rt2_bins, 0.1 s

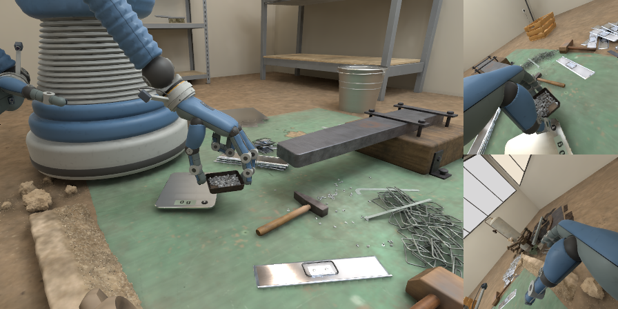R 404 52 286, 21 95 -24, 97 -22 -4, 154, tips 26 -17 196, 37 167 199, 7 168 200, -22 168 194. L 318 539 101, 12 7 -99, 17 -98 -4, 94, tips 27 -26 197, 41 -151 200, 11 -142 200, -19 -69 90. Camera 987 742 450, -90 -22 -38, -23 97 -2

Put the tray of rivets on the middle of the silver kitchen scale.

0 128 128 128 128 128 128 0 128 128 128 128 128 128 128 128 128 128 128 128 118 113 125 128 128 128 123 128 128 128 128 128 128 128 128 128 128 128 128
